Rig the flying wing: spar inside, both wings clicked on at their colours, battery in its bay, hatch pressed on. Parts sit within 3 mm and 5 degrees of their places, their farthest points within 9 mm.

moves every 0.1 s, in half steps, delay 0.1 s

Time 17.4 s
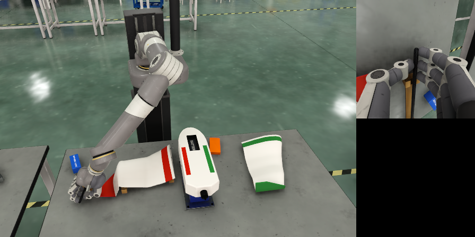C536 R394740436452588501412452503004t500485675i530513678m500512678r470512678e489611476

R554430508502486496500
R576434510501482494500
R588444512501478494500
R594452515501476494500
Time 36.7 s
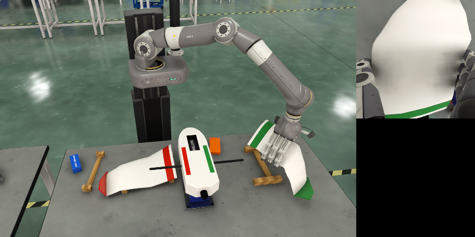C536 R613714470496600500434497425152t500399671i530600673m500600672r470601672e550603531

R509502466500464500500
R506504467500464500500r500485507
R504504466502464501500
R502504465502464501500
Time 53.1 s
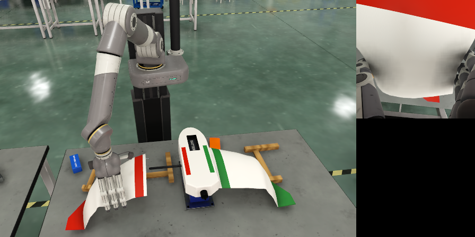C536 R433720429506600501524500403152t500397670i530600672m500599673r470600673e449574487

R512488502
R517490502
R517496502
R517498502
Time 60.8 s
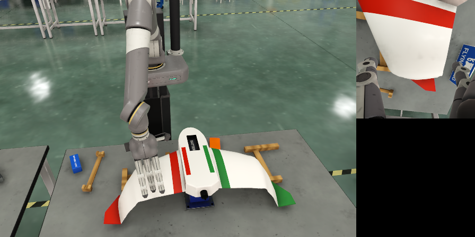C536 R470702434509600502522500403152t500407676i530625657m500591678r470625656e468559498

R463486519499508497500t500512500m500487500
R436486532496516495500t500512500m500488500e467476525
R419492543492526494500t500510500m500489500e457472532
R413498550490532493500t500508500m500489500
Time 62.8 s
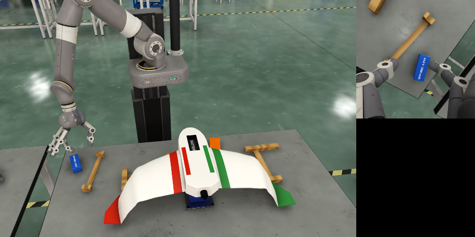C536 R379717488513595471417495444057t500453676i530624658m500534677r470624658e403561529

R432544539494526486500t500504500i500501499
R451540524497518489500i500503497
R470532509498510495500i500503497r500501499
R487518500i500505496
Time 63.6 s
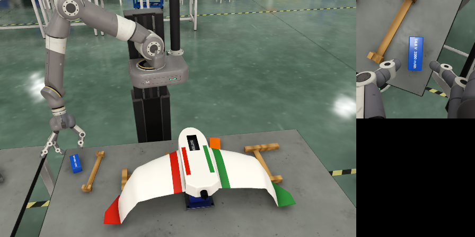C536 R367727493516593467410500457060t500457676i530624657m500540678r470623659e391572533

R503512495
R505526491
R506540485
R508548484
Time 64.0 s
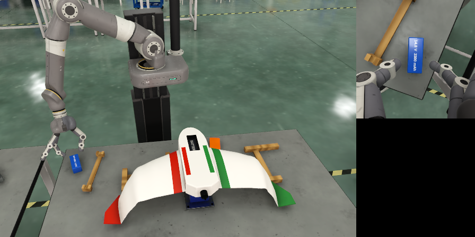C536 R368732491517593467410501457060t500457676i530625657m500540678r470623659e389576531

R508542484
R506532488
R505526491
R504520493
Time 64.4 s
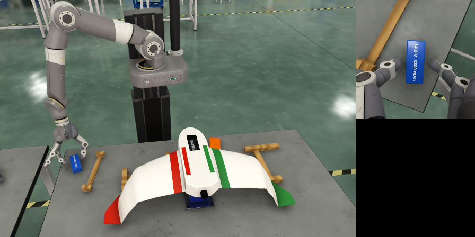C536 R369740489517593467410501457060t500457676i530625657m500540678r470623659e385583530

R502512496
hold
hold
Rt500504500m500496500r500502498
Rt500512500m500488500
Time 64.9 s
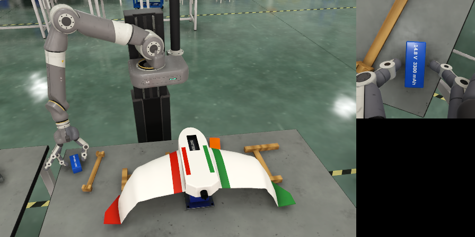C536 R369742488516593467410500457060t500457676i530625657m500540678r470623659e385584530

Rt500512500
Rt500512500m500489500
Rt500512500m500489500
Rt500503499i500499501m500495499r500502498
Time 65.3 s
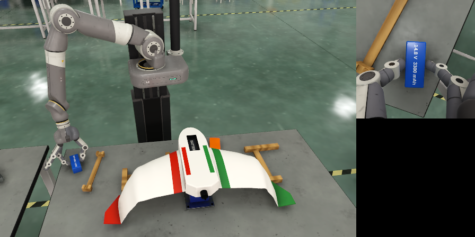C536 R369742488516593467410500457039t500468676i530625657m500530678r470622659e385584530

Rt500509496i500496504m500484494r500499501
Rt500516493i500493506m500473489r500495504
Rt500519493i500491507m500472489r500492506
Rt500520493i500490507m500472489r500491506
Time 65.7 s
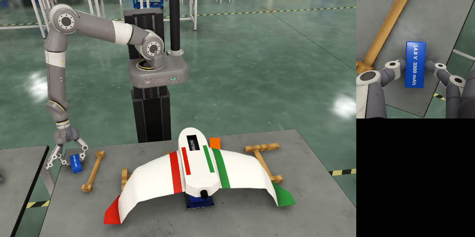C536 R369742488516593467410500457036t500468675i530619662m500528677r470618663e385584530

Rt500520494i500494505r500492506
Ri500498502r500492505
Rr500492505
R500494500
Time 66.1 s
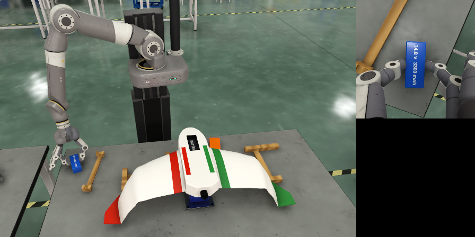C536 R369742488516593467410500457036t500469675i530608670m500528678r470606671e385584530

R501478498i500499500r500494503
R506456497m500471489r500494503
R528436485503502504500
R554426474504504505500r500495502e567426476
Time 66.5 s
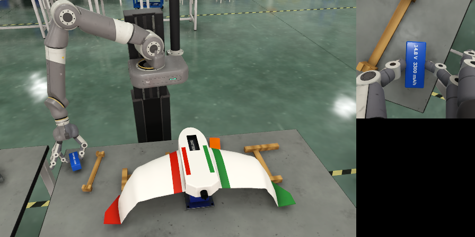C536 R372734487515593467409500458036t500469675i530602674m500528678r470600674e390576529

R576426467506506505500
R584432469507506508500r500496502
R589438472506506510500
R591442473506508510500
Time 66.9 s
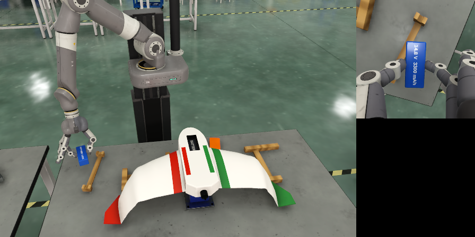C536 R389719480507595471408495462036t500469675i530601674m500528678r470595676e407560525

R593444472504508509500
R597446474503506508500
R595450477501506507500
R597450478499506506500
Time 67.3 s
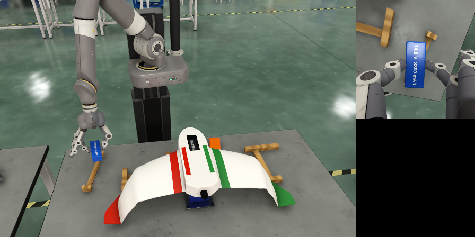C536 R407708475500596473406490467036t500469675i530601674m500528678r470595677e421551525

R599452479499506506500e566462521
R600454482496506507500e559468521
R598458485495506504500e563472522
R599458484495506502500e567476523
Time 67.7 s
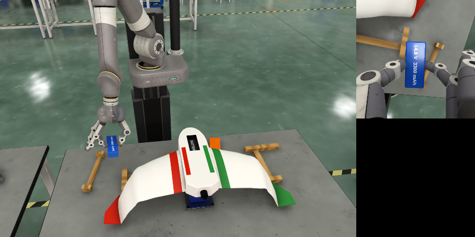C536 R432696470492595470405484473036t500469675i530601674m500528678r470595677e441540530

R600458485495506502500e563478526
R603462488494506499500
R603464488492504498500
R602464490493504496500
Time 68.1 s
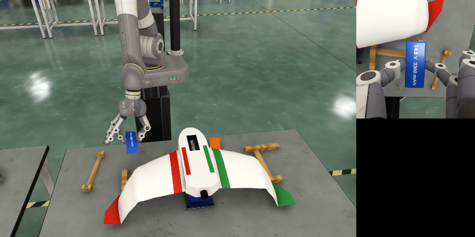C536 R454688466490593466404482479036t500469675i530601674m500528678r470595677e454536535

R603466493494504495500
R604470495495504493500
R605474498496504491500
R606476501497504489500
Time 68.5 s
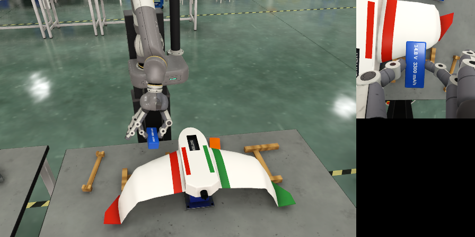C536 R478681465493592462402486483036t500469675i530601674m500528678r470595677e461534540

R605482507497504489500
R605488514499504488500
R602500526500502487500
R597514535502502488500
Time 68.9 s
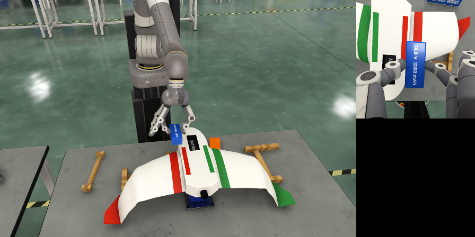C536 R501679468499592461401494487036t500469675i530601674m500528678r470595677e466534539

R574532548503502490500
R550546551502502492500e527516462
R526550536501502494500e521520455
R508542515e515520458
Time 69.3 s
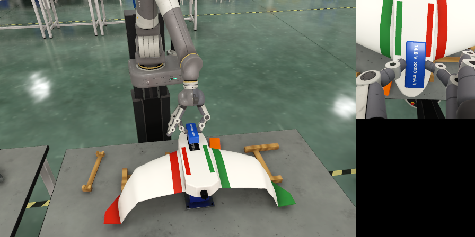C536 R514687477504593463401499488036t500469675i530601674m500528678r470595677e471536534

R500524504e508512477
hold
hold
hold
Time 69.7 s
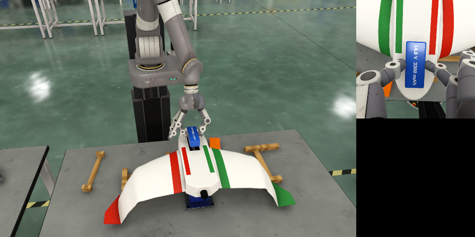C536 R514691478504593463401500489036t500469675i530601674m500528678r470595677e473539527

hold
R500512500
R499524502
R499528502
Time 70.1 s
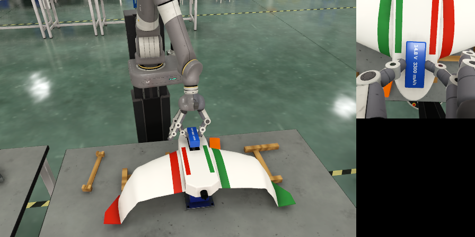C536 R514693478504593463401500489036t500469675i530601674m500528678r470595677e474540526

R500526500
R499522502
R499518502
hold
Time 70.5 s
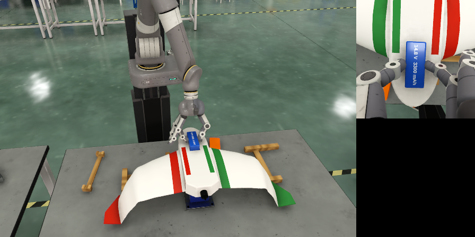C536 R514700478504593463401500489036t500469675i530601674m500528678r470595677e475545517

R500500500
hold
hold
R500500500t500510498i500503498m500485496
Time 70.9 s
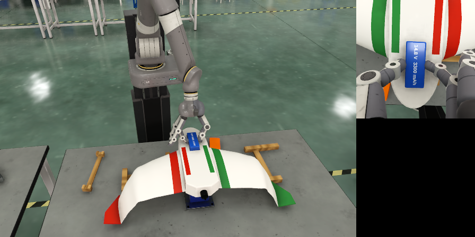C536 R514700478504593463401500488036t500469675i530601674m500528678r470595677e475545517

Rt500499500i500501500m500499500
Rt500498500m500501500
Rt500497500m500502500
Rt500497500m500503500
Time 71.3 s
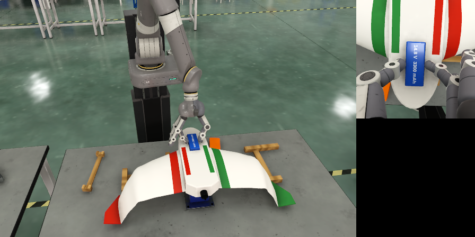C536 R514700478504593463401500488040t500466676i530602674m500530678r470595677e475545517

Rt500496500i500507496m500505500r500509496
Ri500513491r500517491
Ri500511492m500503500r500517490
Ri500510492r500514490
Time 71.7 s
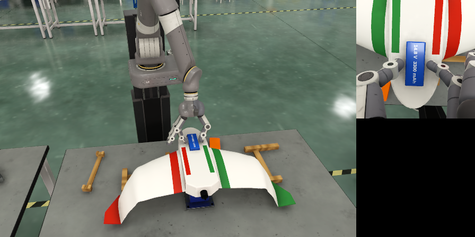C536 R514700478504593463401500488048t500463676i530611668m500535678r470609669e475545517

Ri500512490m500501500r500512491
Rr500511491
Ri500507494r500508493
hold
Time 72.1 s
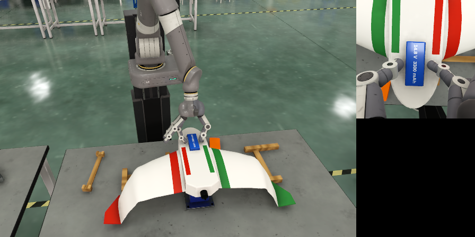C536 R514700478504593463401500488049t500463676i530622659m500535678r470621660e475545517

hold
R498482508i500501499
R501462516t500496500m500504500r500501500
R524450528500502500500t500488500m500512500
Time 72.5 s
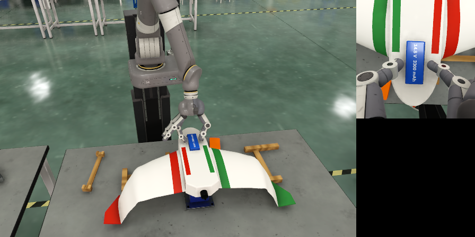C536 R514698479504593463401500489050t500462676i530624657m500535678r470624657e475544519

R548452538500504500500
R564474554501506498500
R569500567501506498500
R565520574501506498500
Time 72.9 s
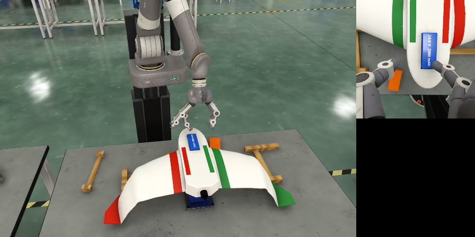C536 R527690492504593462400501493072t500452676i530624657m500547678r470625657e481538531

R560530576499508497500
R554538578501508498500
R550546578501506498500e570540469
R543554574501508498500e580550467
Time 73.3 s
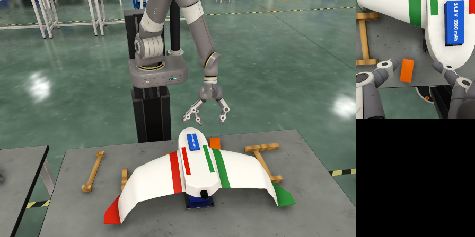C536 R539699509503592462400502499072t500451676i530624657m500547678r470625657e496545526

R536562570503508499500
R529572565502506501500
R523580555501508503500
R515584540501508503500
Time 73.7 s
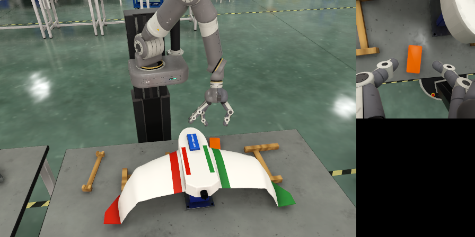C536 R546714523499593463400501505072t500451676i530624657m500547678r470625657e517560522

R506584523499506502500e571582481
R498566508
R496544500
R496520498
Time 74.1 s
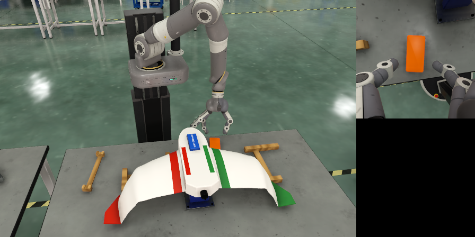C536 R546729526497593462400500508072t500451676i530624657m500547678r470625657e529574518

R498506499502500501500
R500500500
hold
R500500500
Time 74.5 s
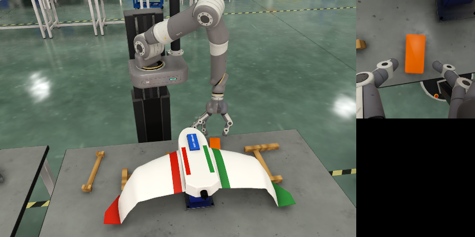C536 R546730526497593463400500508072t500451676i530624657m500547678r470625657e529575518

R500512496
R498526490
R498540483
R499546479
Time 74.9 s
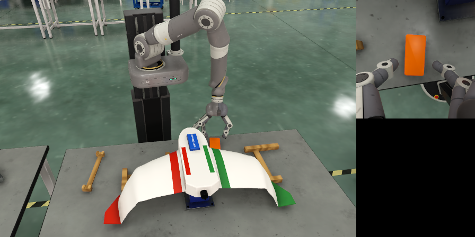C536 R546736524497593463400499508073t500451676i530624657m500547678r470625657e531580516

R499542484
R498532487
R498526490
R500520491
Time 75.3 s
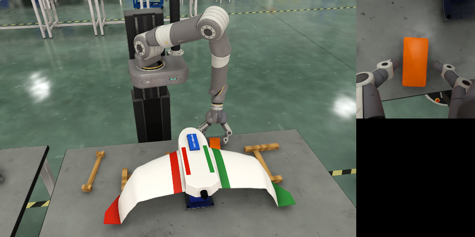C536 R546744521497593463400500508073t500451676i530624657m500547678r470625657e533588513

R498512495
Re497506492
hold
Rt500504500m500496500
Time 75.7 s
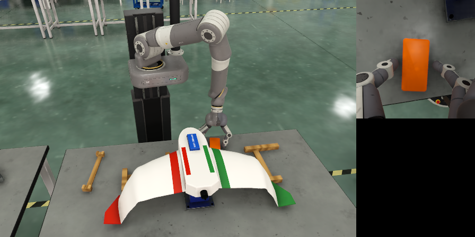C536 R546745520497593463400500508073t500451676i530624657m500547678r470625657e533589511

Rt500512500m500488500
Rt500512500m500488500
Rt500512500m500488500
Rt500512500m500489500
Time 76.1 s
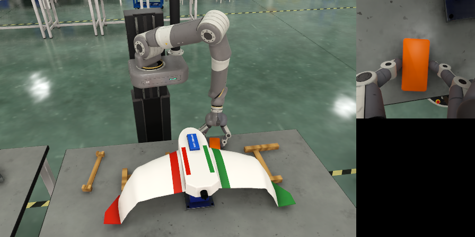C536 R546745520497593463400500508053t500461676i530624657m500537679r470625657e533589511

Rt500507498i500498502m500486496r500498501
Rt500515496i500495504m500472491r500495504
Rt500523492i500493506m500461484r500493506
Ri500492506m500464486r500492506
Rt500526492i500492506m500462486r500492506
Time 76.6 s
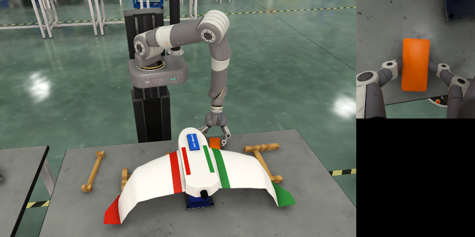C536 R546745520497593463400500508050t500462676i530619661m500535678r470619662e533589511

Ri500492506r500492506
Ri500492505r500492505
Ri500492505r500492505
R500496500i500492505r500492505
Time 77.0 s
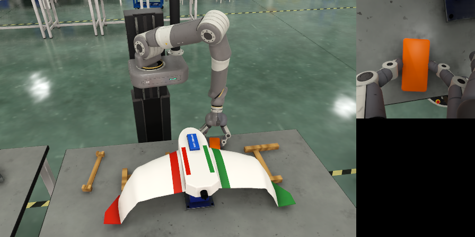C536 R546745520497593463400500508049t500462676i530609668m500535678r470609669e533589511

R500480500i500492504r500492505
R500460500i500492504r500492504
R504436500i500493504
R506418501500498500500e460420520
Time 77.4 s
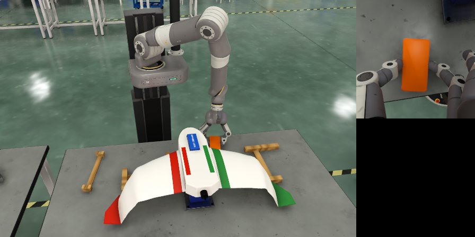C536 R546739520497593463400500508049t500462676i530600673m500535678r470599675e530581514

R507406499500496500500i500496502r500496501e447412524
R505402496500494500500e438408529
R499400488500494500500e430410531
R497400480500494500500e422414534
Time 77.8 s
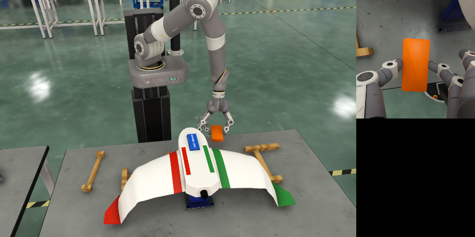C536 R547721520498593463400500505049t500462676i530595676m500535678r470595676e520566518

R491404470500494500500e414422534
R483410464e409430536
R472418454500494500500
R463426445501492503500
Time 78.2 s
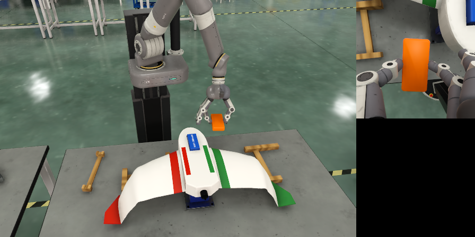C536 R544697512501593463400501500049t500462676i530595676m500535678r470594676e496544528

R454438436501494503500
R447452429500494500500
R440466428500494500500
R436476428500494500500
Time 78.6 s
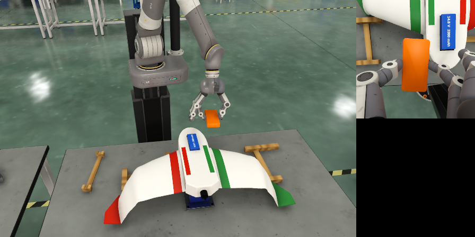C536 R535685500502593463400500495049t500462676i530595676m500535678r470594676e482537535

R431488428499494502500
R429502432497492501500
R438520441
R453536455500496500500
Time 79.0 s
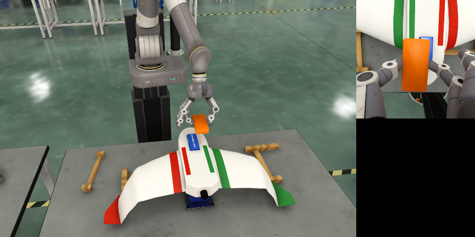C536 R518683483504593463401500489049t500462676i530595676m500535678r470594676e472535536

R476542476
R495536493
R502520501
hold
